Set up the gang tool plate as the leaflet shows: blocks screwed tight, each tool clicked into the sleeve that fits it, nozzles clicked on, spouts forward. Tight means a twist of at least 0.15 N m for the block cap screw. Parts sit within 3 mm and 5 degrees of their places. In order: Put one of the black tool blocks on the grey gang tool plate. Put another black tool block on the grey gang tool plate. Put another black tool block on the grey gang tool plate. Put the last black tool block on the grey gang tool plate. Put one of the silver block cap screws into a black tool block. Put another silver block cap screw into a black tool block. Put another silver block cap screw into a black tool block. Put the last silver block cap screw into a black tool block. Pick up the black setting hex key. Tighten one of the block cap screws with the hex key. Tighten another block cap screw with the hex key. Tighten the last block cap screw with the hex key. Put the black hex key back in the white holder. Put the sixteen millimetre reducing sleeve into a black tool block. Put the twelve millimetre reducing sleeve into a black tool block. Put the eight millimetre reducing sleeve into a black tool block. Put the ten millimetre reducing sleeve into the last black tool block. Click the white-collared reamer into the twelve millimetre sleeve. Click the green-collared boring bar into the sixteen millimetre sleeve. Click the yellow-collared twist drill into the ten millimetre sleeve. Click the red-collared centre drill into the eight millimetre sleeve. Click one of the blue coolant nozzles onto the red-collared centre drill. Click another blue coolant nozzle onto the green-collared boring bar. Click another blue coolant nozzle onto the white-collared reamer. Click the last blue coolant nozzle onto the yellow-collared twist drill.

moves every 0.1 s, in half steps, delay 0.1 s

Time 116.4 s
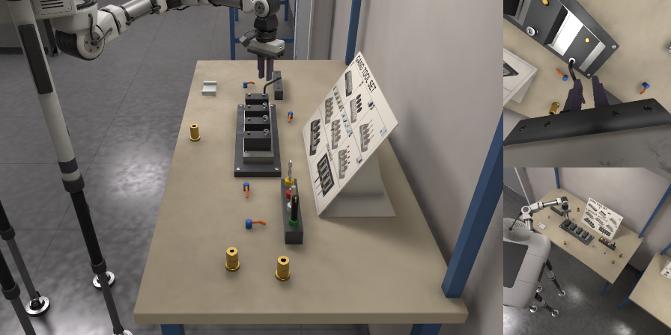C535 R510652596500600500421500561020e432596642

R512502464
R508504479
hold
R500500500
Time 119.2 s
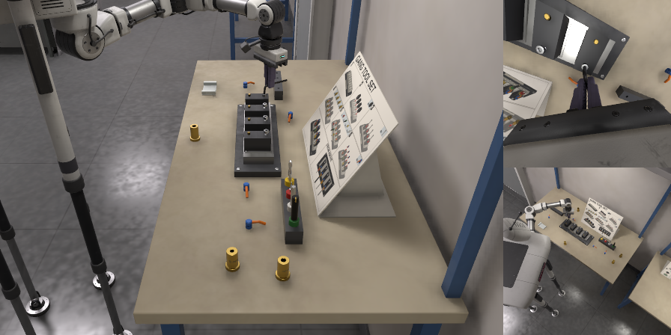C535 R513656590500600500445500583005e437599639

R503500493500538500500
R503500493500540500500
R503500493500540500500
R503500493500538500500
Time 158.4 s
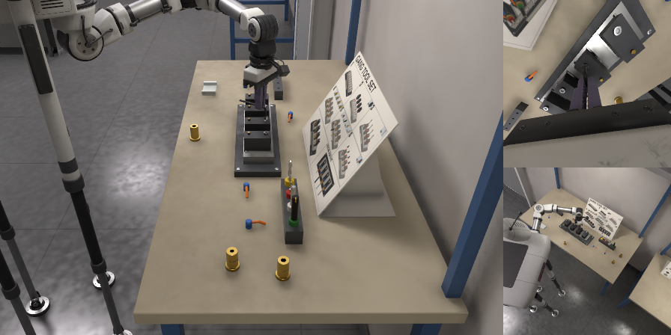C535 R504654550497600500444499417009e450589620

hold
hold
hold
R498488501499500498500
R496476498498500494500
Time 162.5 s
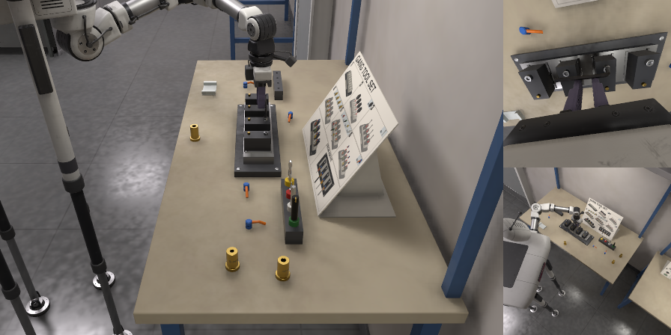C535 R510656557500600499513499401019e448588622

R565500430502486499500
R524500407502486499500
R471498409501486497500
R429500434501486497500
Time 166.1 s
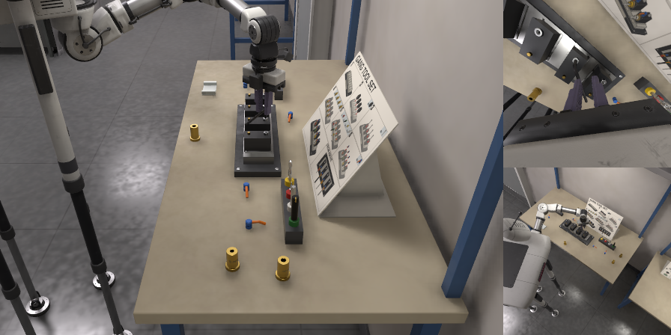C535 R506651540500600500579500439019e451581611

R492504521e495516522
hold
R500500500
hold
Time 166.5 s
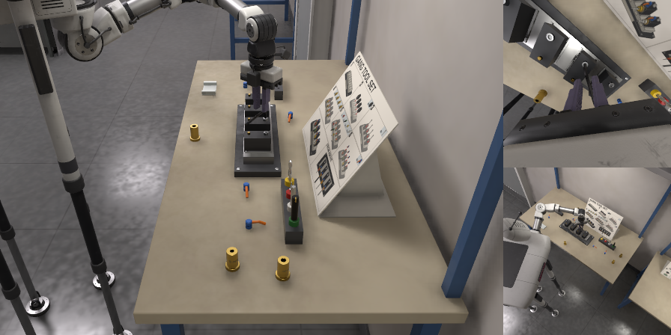C535 R505652543500600500579500439019e451583614

hold
R502510499498500501500
R502520499
R500520500
R500514500
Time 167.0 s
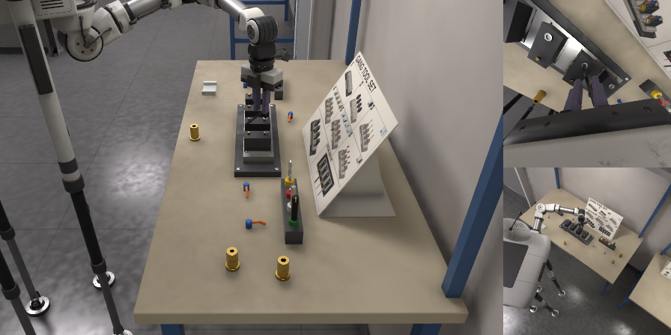C535 R505654543500600499579500439019e451584614

R500508500
hold
hold
R500500500500500500481
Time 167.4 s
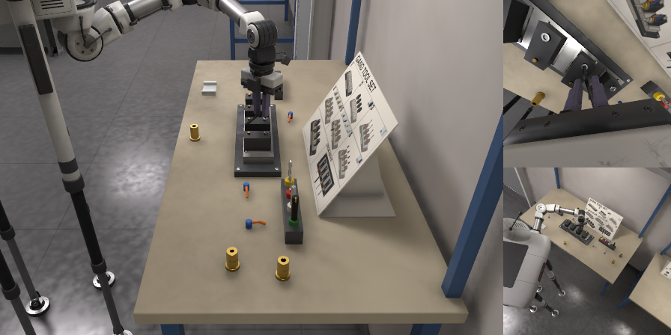C535 R505656543500600499579500439019e451585614

hold
hold
hold
hold
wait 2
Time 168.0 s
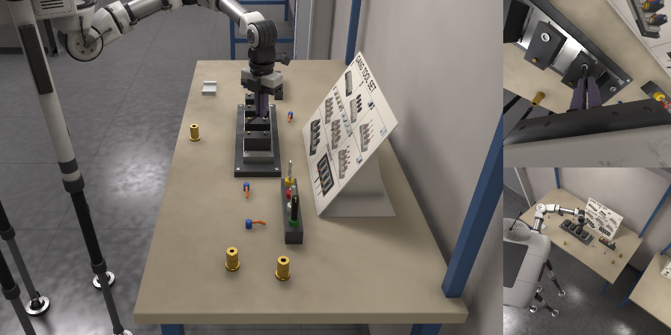C535 R505656543500600499579500439005e451585614

hold
R498500501500516500500
R496500505500532500500
R496500505499538498500
R496500505500538500500
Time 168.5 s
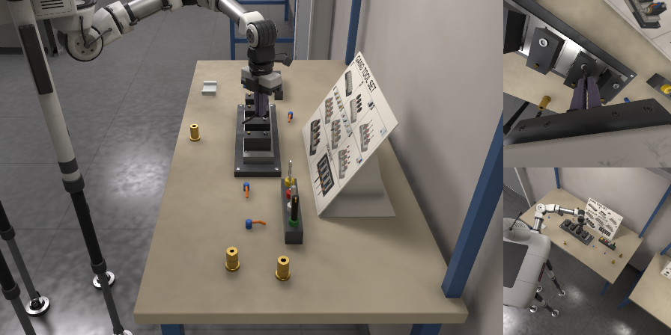C535 R505656543500600499566499425005e451586616

R496500505500538500500
R496500505500540500500
R497500507499540498500
R497500507499540498500
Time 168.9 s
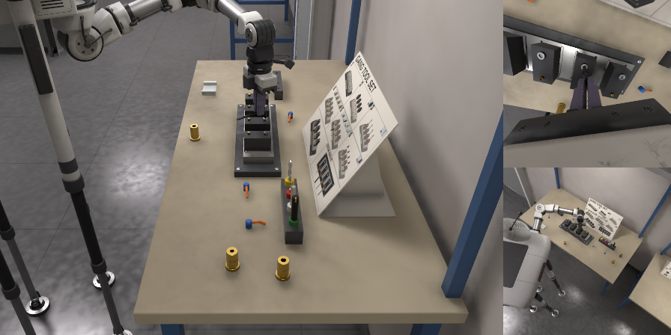C535 R504656544500600499542499409005e450587617

R497500507500540500500
R497500507502536499500
R499500506502524499500
hold
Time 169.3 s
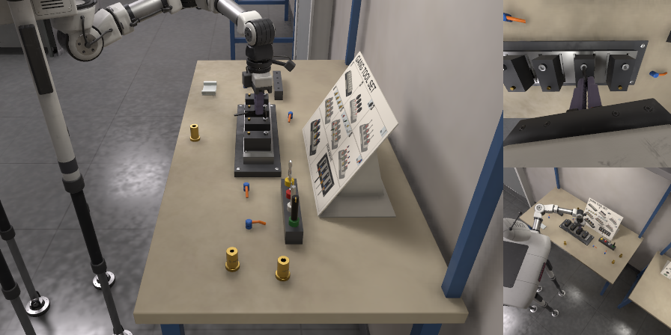C535 R504656545499600499520499402005e450588618

hold
R500500500502494499500
R499500498502488499519
R499500498499490498500
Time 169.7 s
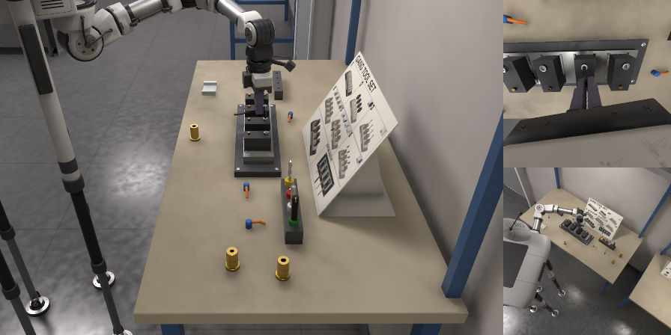C535 R504656545500600499524499403005e450588618

hold
hold
hold
hold
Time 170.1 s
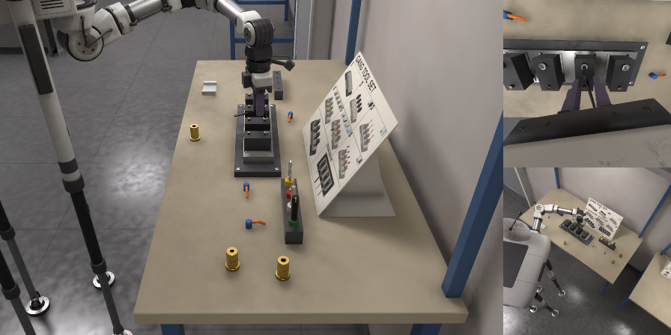C535 R503656545500600499525499403024e450588618

R500500500499500498500
R496502498489500490500
R492502495475500483500
R492502495458502482500
R491502494444502483500
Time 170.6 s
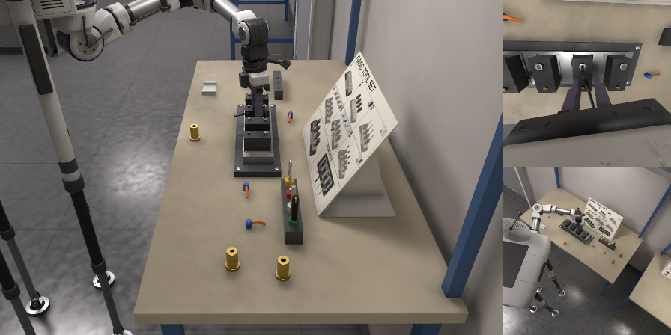C535 R502656545508599486524484404024e444592629

R490500492436504481500
R490496492432504482500
R490494492432504482500
R491496494434504483500e418652543
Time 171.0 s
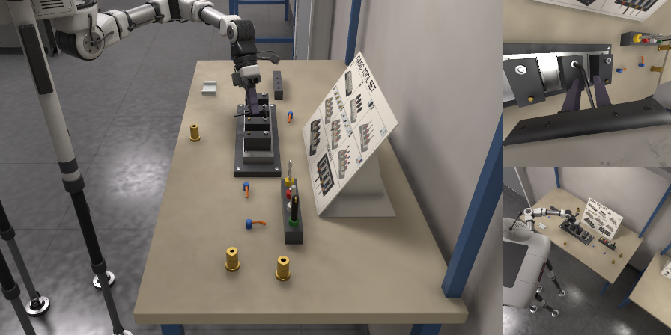C535 R500656543519579442517439423024e428617647

R494496494445502485500e433638517
R495496496460502490500e451606501
R496498498480502494500
R499500498492500498500
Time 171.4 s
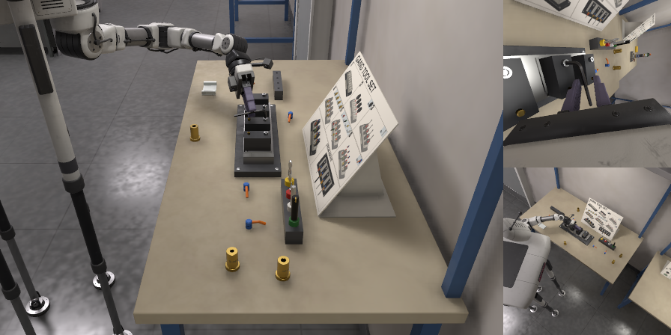C535 R499655543524551417509414450024e417640649

hold
hold
hold
R499504503
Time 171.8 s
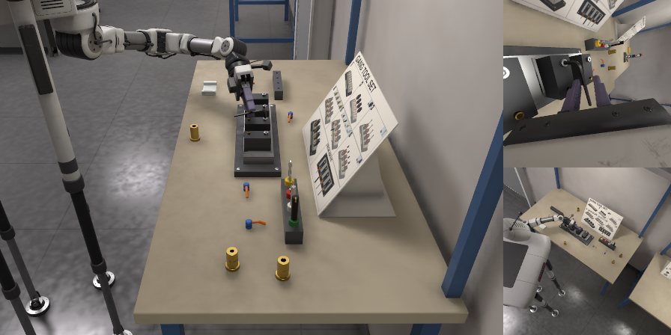C535 R499655542525549417508413451024e416640649

R499506506500498500476
R500506504
hold
hold
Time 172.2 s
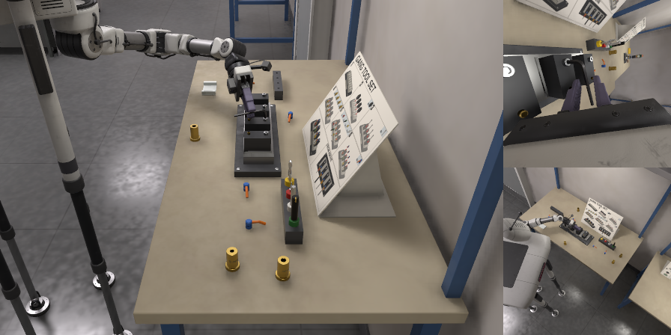C535 R499656543526549417509413451023e416641649

hold
hold
hold
hold
R498490501
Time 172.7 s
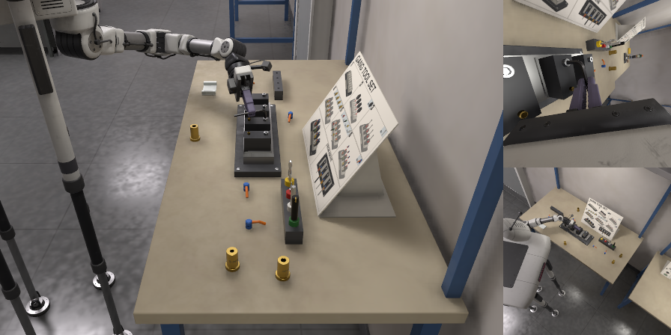C535 R499656543526549417509413451006e416641649

R498478501
R493462512509504492500
R488456529519508481500
R475460561530514469500
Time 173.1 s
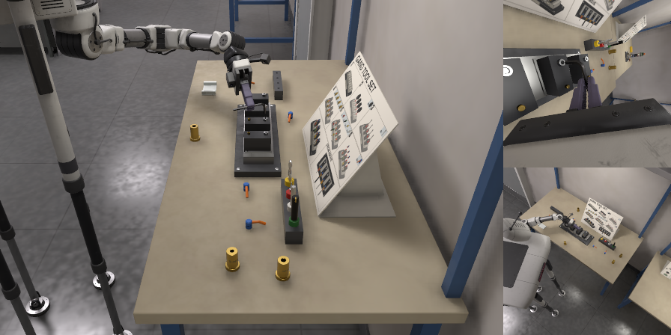C535 R498649546527553420502416445006e415635652

R461470591537520462500
R453486608542524459500
R450500612544528460500
R452510614546530464500
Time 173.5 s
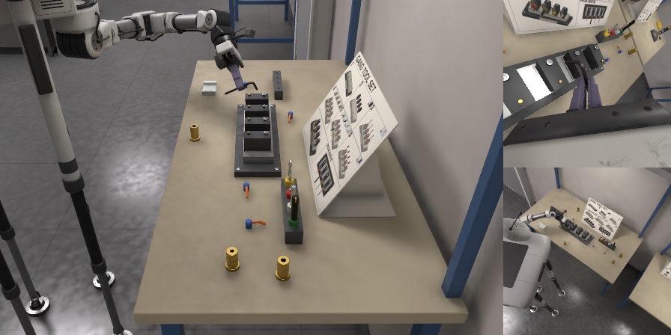C535 R488645568533567433468441426006e399627660

R452514614547530465500
R452520614548530467500
R452524614549532469500e407500507
R452530614548534472500
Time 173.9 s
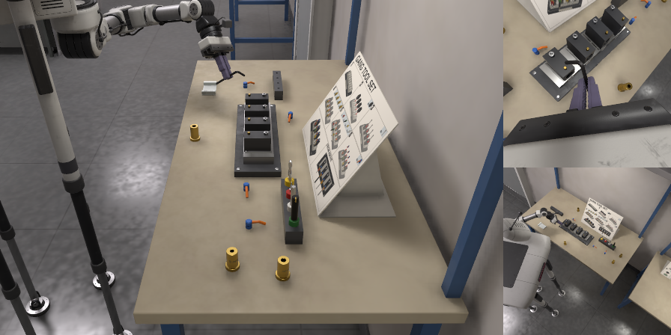C535 R478649593538578451440481423006e378625664

R452532614549536473500
R450536612550536475500
R452538611551536479500
R455542609550536482500
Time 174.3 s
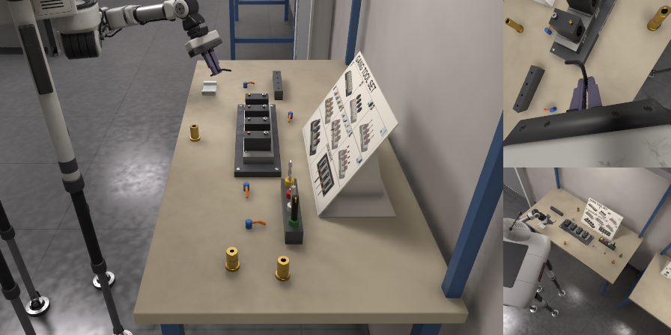C535 R467657618544585471421521442006e357627662

R456548606551536484500
R456554599551536487500
R461556589547534489500
R472556568541530493500
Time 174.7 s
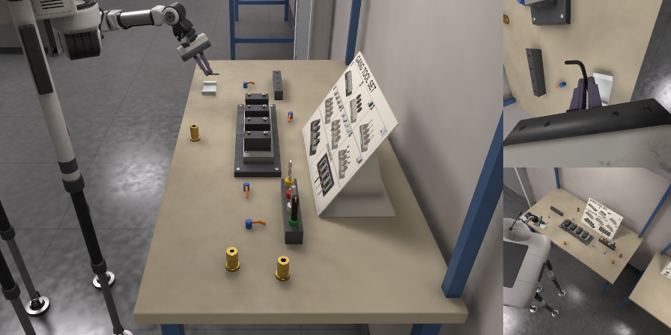C535 R458668640549587490414546478006e341629656

R482552547533524496500
R490540525524514497500
R495526510515508498500e492516491
R499512503e495510496
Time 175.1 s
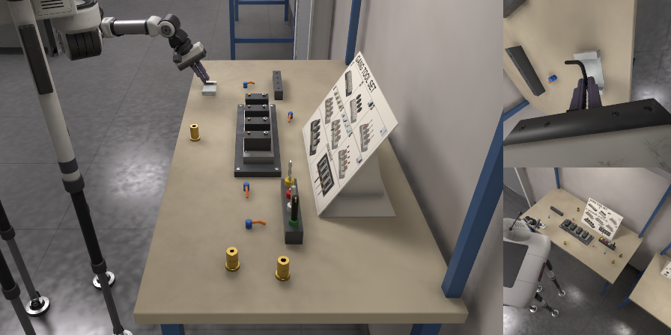C535 R455678647550586501414550499006e336632653

R500504500e502504499
hold
hold
hold
R499508498
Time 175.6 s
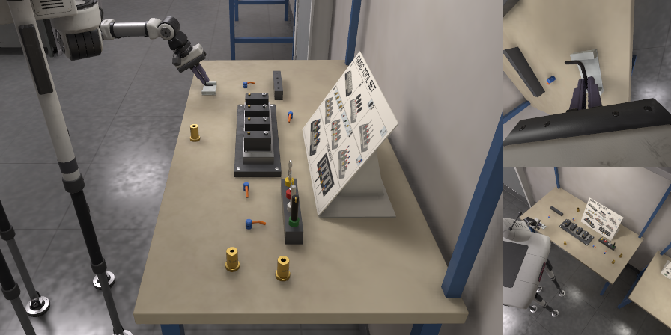C535 R455678647550586501414550499006e336632653

R498518497
R498522497
R499518498
R500510500
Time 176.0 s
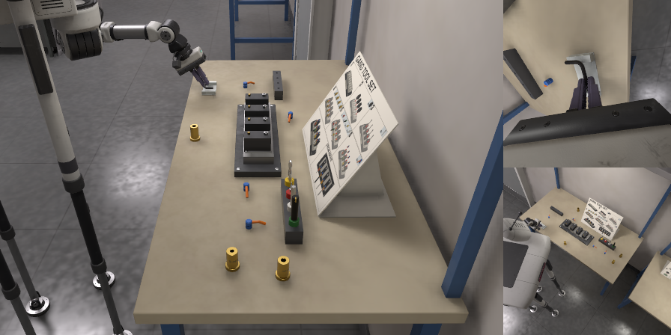C535 R455682646550586501414550499006e335634653

hold
hold
R500500500499502498514
hold
